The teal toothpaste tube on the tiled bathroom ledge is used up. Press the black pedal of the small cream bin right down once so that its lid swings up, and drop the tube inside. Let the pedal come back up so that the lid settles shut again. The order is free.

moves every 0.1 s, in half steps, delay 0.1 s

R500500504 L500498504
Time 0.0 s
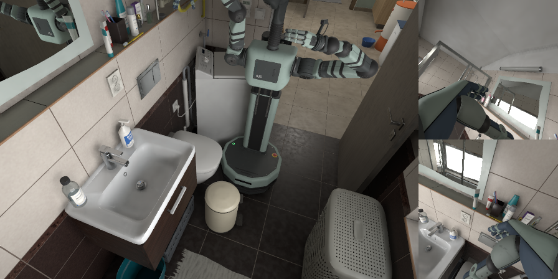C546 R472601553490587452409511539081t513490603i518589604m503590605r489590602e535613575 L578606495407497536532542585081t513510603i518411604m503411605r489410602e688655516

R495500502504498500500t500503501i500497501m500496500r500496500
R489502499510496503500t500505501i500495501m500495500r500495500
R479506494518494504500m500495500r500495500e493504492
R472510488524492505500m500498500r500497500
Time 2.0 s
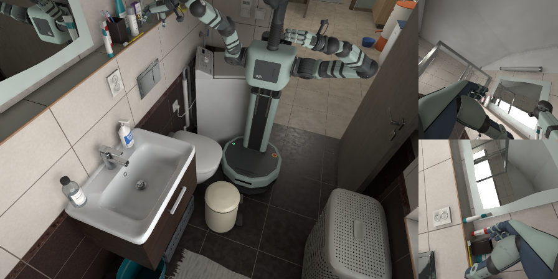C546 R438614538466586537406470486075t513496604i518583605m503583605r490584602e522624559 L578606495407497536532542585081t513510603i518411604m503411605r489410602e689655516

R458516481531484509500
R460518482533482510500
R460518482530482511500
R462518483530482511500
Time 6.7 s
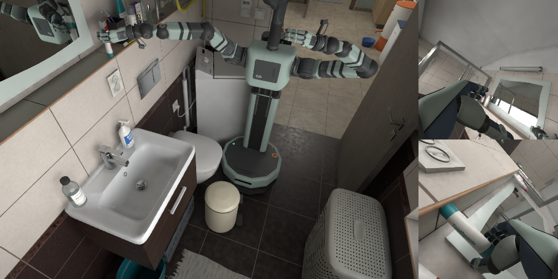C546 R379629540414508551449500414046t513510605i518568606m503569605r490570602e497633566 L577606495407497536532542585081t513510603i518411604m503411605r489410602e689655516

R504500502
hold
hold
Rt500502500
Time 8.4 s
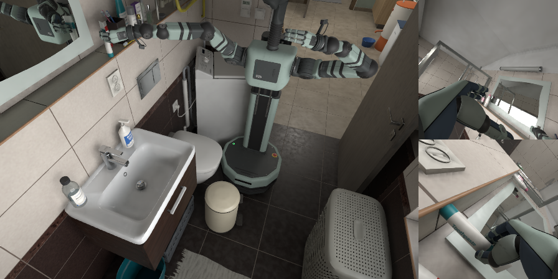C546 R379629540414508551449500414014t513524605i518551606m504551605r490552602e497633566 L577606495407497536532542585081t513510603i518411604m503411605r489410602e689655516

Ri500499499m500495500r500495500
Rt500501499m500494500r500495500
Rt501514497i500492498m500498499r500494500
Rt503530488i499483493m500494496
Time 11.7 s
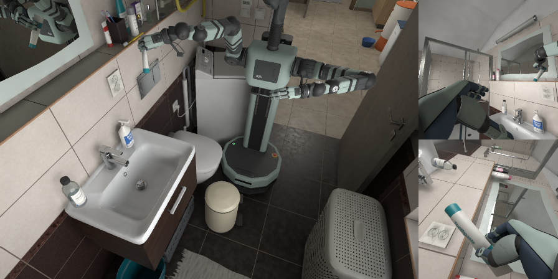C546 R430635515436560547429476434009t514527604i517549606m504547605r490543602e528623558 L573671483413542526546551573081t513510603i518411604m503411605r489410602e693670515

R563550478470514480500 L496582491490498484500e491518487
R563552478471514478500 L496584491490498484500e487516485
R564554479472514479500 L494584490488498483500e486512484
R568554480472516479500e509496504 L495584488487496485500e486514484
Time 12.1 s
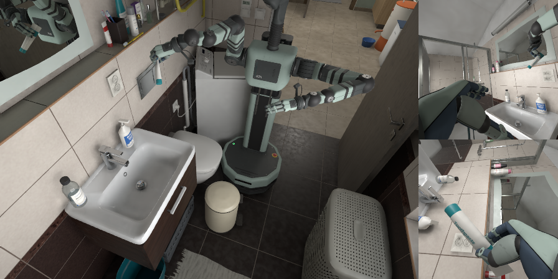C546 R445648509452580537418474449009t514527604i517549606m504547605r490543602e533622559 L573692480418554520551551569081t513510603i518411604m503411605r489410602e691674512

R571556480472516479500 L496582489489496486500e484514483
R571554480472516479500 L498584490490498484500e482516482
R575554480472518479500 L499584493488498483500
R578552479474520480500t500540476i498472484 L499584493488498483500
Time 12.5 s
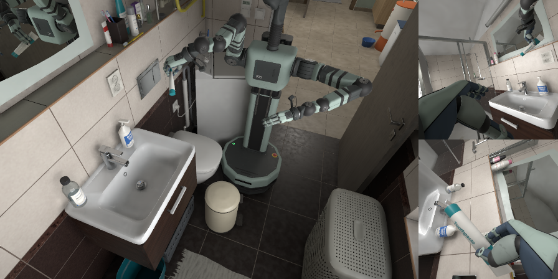C546 R461661503468592525409478464009t514527604i517549606m504547605r490543602e536621561 L572710477425564514555550566081t513510603i518411604m503411605r489410602e688677508

R581552480474520480500 L499584493488498483500
R583554481475520479500 L499586493488498483500
R587552483475520479500 L499584493487498485500
R589550484476520481500 L500582496487498485500
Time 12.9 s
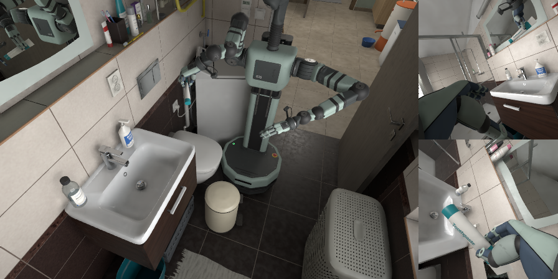C546 R477671499482598513403485479009t513527604i518549606m504547605r490545602e537620562 L573726476432573508560549563081t513510603i518411604m503411605r489410602e685680506

R593546488476520481500 L502584496486498484500
R595544489476520481500e501496503 L502584496486498484500e475532483
R596542492476520481500e499496502 L502584496486498484500
R598542493479520480500e500498500 L504584497487498482500
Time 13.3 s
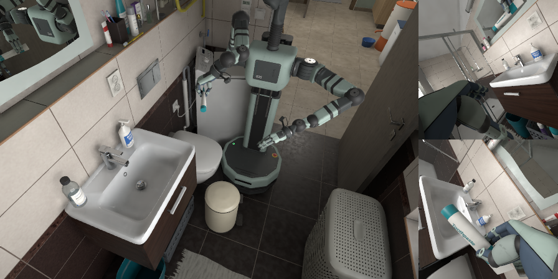C546 R500682495497600495400497497009t513527604i518549606m504547605r490545602e539619564 L574747474442581499565548559081t513510603i518411604m503411605r489410602e679687501

R598538496479520480500 L505584498486498484500
R601534499479520480500 L504586500484498483500
R602530502478520482500 L506586501484500483500
R602528506478518482500 L506584501484500483500
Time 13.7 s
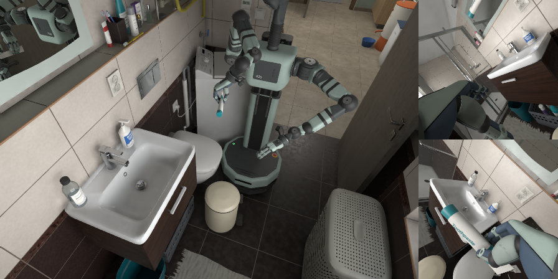C546 R522689493509597479401511511009t513527604i518549606m504547605r490545602e539618565 L575765473452587490571545554081t513510603i518411604m503411605r489410602e673694498

R606526508478518482500 L508584502484498483500
R605522510477516479500 L507584504484500483500e470550498
R606520513477514479500 L509584504483500485500
R605516514476514481500 L509584504483500485500
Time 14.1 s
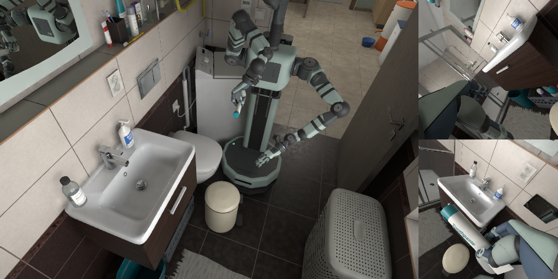C546 R542694494517592464405525519009t513527604i518549606m504547605r490545602e539618565 L577781473461590481576543549081t513510603i518411604m503411605r489410602e668701497

R602514515476514481500 L510578507483500485500
R595514516479512480500 L509568504485500486500
R575512515481510484500 L508554506487498489500
R553508511486506488500 L504536504490498493500
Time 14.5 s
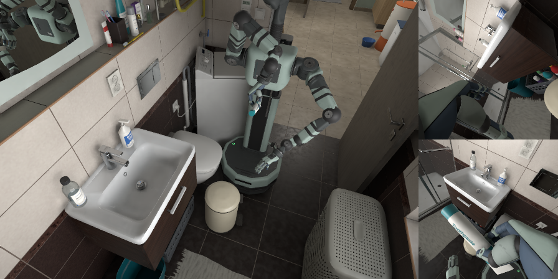C546 R565697497524581446412541522009t513527604i518549606m504547605r490545602e542619563 L580798473471591469580540544081t513510603i518411604m503411605r489410602e660713499

R528504507492504494500 L503518504
L501506503
hold
R498498504t503540477r501493496
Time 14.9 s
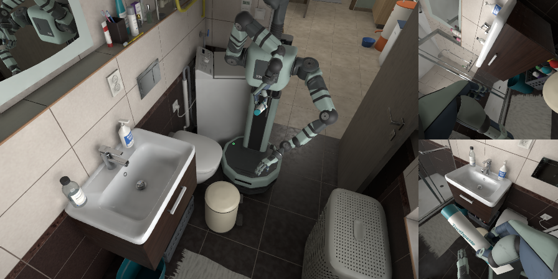C546 R568698497525578443413544523009t513527604i518549606m504547605r490545602e543619563 L580801473473591467580540544081t513510603i518411604m503411605r489410602e658715499

hold
hold
R496496503 L499496502
L498496504
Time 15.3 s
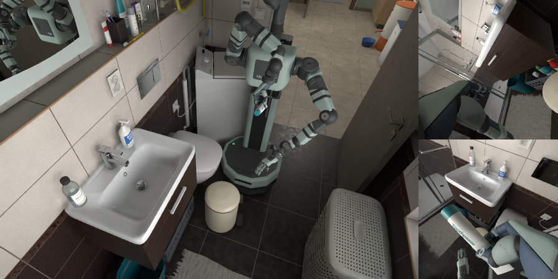C546 R568698497525578443413544522009t513526605i518549606m504547605r490545602e543619563 L580801473473591467580540544081t513510603i518411604m503411605r489410602e658715499

R496498504
Rt503540476r501494497
L499498502
R499498502
E508502
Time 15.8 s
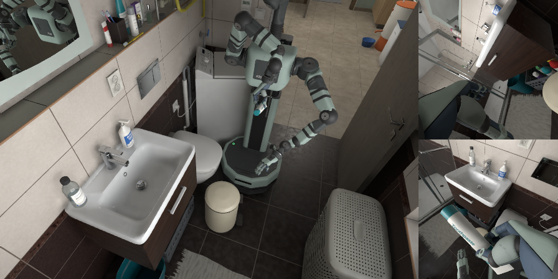C546 R568697497525578443413544522009t513527604i518549606m504547605r490545602e542619563 L580801474473591467580540544081t513510603i518411604m503411605r489410602e658715499

E532508
E565517
E597525
E616530
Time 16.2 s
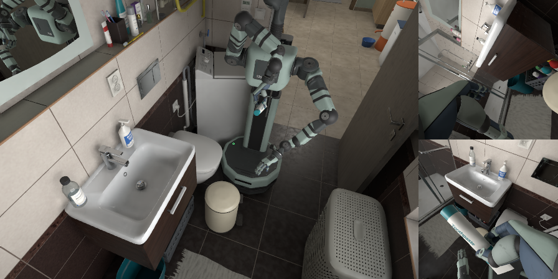C546 R568697497525578443413544522009t513527604i518549606m504547605r490545602e542619563 L580801474473591467580540544081t513510603i518411604m503411605r489410602e658715499

E619531
E603526
E571518
hold
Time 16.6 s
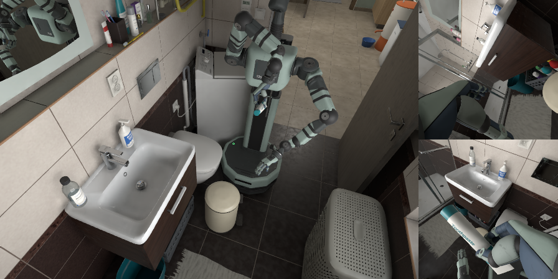C546 R568697497525578443413544522009t513527604i518549606m504547605r490545602e542619563 L580801473473591467580540544081t513510603i518411604m503411605r489410602e658715499

hold
hold
hold
Rm499491495r500495498
hold
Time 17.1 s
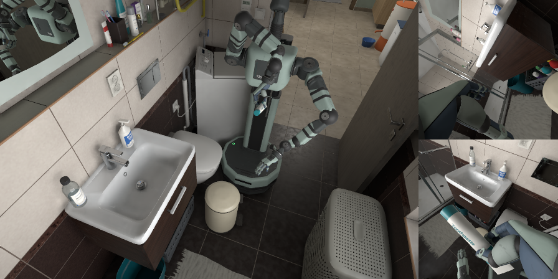C546 R568697497525578443413544522009t513527604i518549606m504547605r490545602e542619563 L580801474473591467580540544081t513510603i518411604m503411605r489410602e658715499

hold
Lt508496501i500497499m500499500
Rm502492497r501494497 Lt533475500i501490495m500490498r500496499
Lt549450488i503477486m500482496r498486494
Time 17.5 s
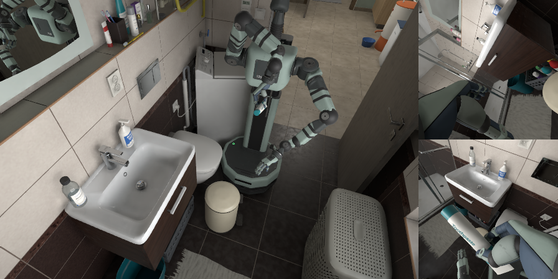C546 R568697497525578443413544522009t513527604i518549606m502547605r490545602e542619563 L580801474473591467580540544081t517508604i518410604m503410605r489410602e658715499

Lt541429471i504473480m500467485r497480490
Rm500491495 Lt507425460r497478487
Lt486447469i502489490m500481486r498486490
Lt485475485i501495495r499493494
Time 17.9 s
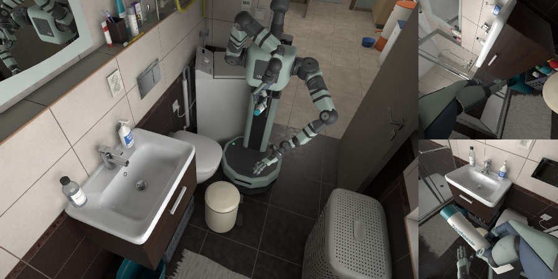C546 R568697497525578443413544522009t513527604i518549606m503547605r490545602e542619563 L580801474473591467580540544037t564430572i521385588m503377592r487387591e658715499

Lt490493497i499503502m500500499
Lt495506505i494524517m500521513r500510507
Lt491518510i492552523m500565514r502546514
Lt484530509i494567515m501584483r505576493
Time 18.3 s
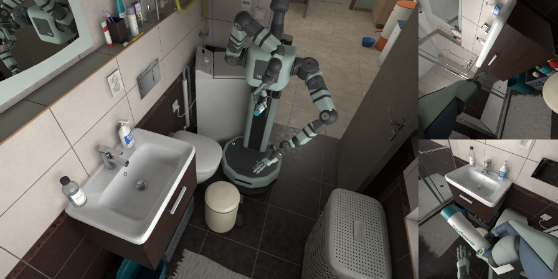C546 R568697497525578443413544522009t513527604i518549606m503547605r490545602e542619563 L580801474473591467580540544021t550417566i520389591m503378592r486385589e658715499

Lt474537500i498554504m502565460r505569461
Lt478530495r500538459
Lt485518494r500508472
Ri498472483m501492496r501495498 Lt492509498r501501493
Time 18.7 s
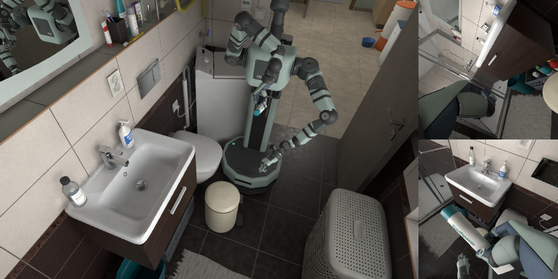C546 R568697497525578443413544522009t513527604i518549606m503547605r490545602e542619563 L580801474473591468580540544000t526453572i514455606m505462567r490466565e658715499

Lt496502497i500503499r501500496
R500500504 L499500503t498502498
R500506504e498508496 L499506503e503510503
R499514503e498516496 L499512503t499501499i500501500r500500499e503516503
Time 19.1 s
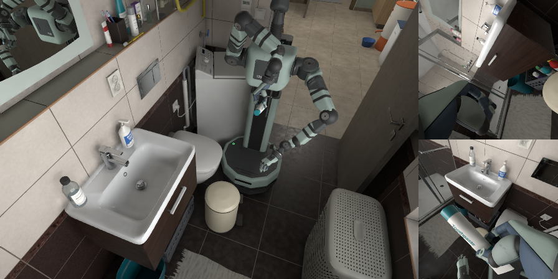C546 R568698497525578443413544522009t512527604i517549605m503547605r490545602e542620563 L580801474473591467580540544000t518462568i514459605m505463562r492466556e659716499

R499520503e497524499 L501520502e502522499
R499526503e500528500 L498524501e499526498
R499532503e500534500 L498532501e500534500
R497538503e499540498 L498538501e500540500
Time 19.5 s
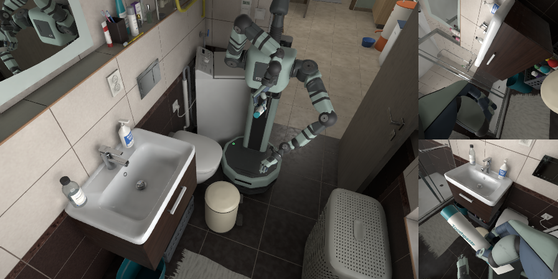C546 R568703497525578443413544522009t512527604i517549605m503547605r490545602e542625563 L580806474473591468580540544000t518463568i515460604m505463562r492466556e659721500

R499544503e498544496 L499544503e498544501
R499550503e500546494 L499548503e494548500
R499550503e500546494 L499550503e494548502
R499546503e498544496 L499546503e496546502
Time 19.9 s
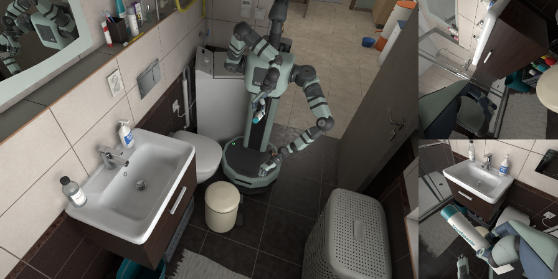C546 R568713497525578443413544522009t512527604i517549605m503547605r490545602e542635562 L580816473473591467580540544000t518463568i515460604m505463562r492466556e658731500

R500540504e499542498 L501540502e500542500
R500538504e500542500 L501538502e500540500
R499540503e498542501 L501540502e500542500
R499540503e499544498 L499540503e498542501
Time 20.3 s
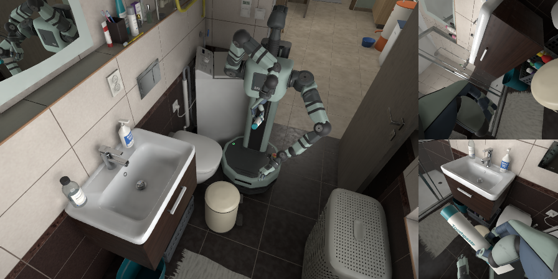C546 R568722497525578443413544522009t512527604i517549605m503547605r490545602e542644562 L580825474473591467580540544000t518463568i515460604m505463562r492466556e658740500

R497540503e498542501 L499540503e500540500
R499540503e498542501 L498540501e500542500
R499540503e500544500 L498540501e500542500
R499542503e499544498 L501542502e500544500
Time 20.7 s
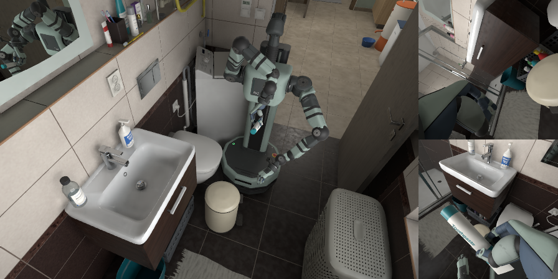C546 R568730497525578443413544522009t512527604i517549605m503547605r490545602e542650562 L580833474473591468580540544000t518463568i515460604m505463562r492466556e658747500

R499540503e499544498 L501540502e500542500
R499540503e500542500 L501540502e500540500
R499542503t505540477i498471483r500495498e499544498 L499542503e497542499
R499542503e499544498 L499542503e497544499
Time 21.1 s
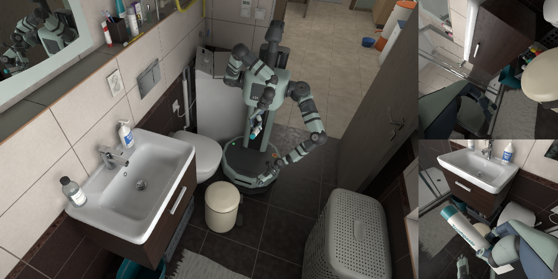C546 R568739497525578443413544522009t512527604i517549605m503547605r490545602e542659562 L580842474473591468580540544000t518463568i515460604m505463562r492466556e658756500

R499540503e497544499 L498540501e500542500
R499538503e498542501 L498538501e502542499
R499542503e500544500 L499542503e500544500
R499544503e500544500 L501542502e500544500
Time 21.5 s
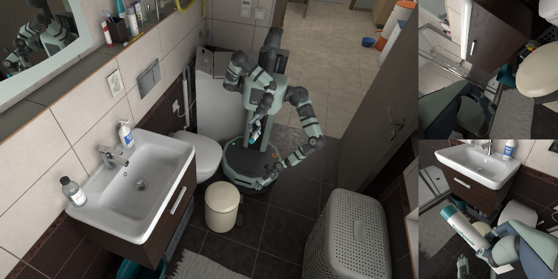C546 R568749497525578443413544522009t513526605i518548605m503547605r489545602e542671562 L580852474473591467580540544000t518463568i515460604m505463562r492466556e658767500

R499542503e500544500 L501542502e500542500
R499542503e499544498 L500542500e500544500
R499540503e499544498 L498542501e500544500
R499544503e499544498 L499542503e498544501
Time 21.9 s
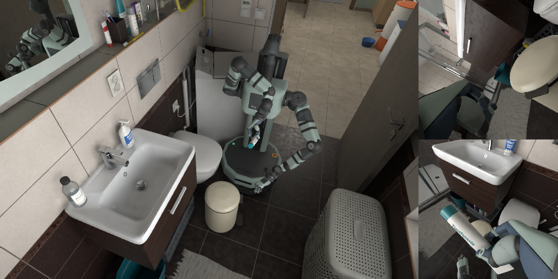C546 R568758497525578443413544522009t513526605i518548605m503547605r489545602e542680562 L580861474473591467580540544000t518463568i515460604m505463562r492466556e658777500

R499540503e500542500 L499540503e499542498
R499542503e499544498 L499542503e497542499
R499542503e499544498 L500542500e498544501
R499540503e499542498 L500540500e500542500
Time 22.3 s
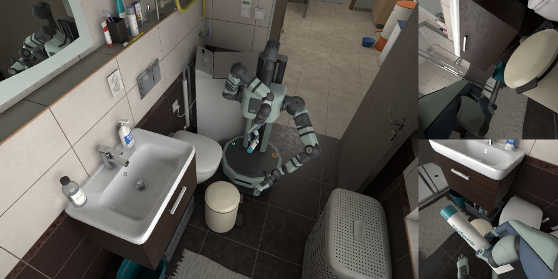C546 R568767497525578443413544522009t513526605i518548605m503547605r489545602e542689562 L580871474473591468580540544000t518463568i515460604m505463562r492466556e658786500

R499538503e500542500 L500538500e500540500
R499540503e500542500 L499538503e500542500
R499540503e500542500 L501540502e500542500
R499540503e499542498 L501542502e500542500
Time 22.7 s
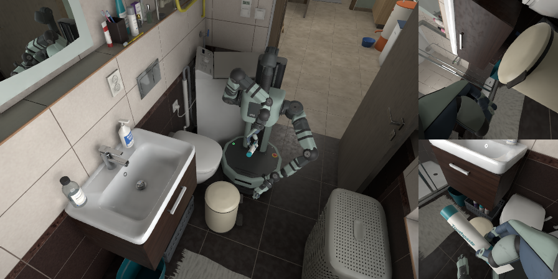C546 R568775497525578443413544522009t513526605i518548605m503547605r489545602e542695562 L580878474473591467580540544000t518463568i515460604m505463562r492466556e658792500

R499540503e499542498 L500542500e498542501
R499540503e499542498 L498540501e500542500
R499540503e499542498 L498538501e500542500
R501540502e500542500 L499538503e500540500
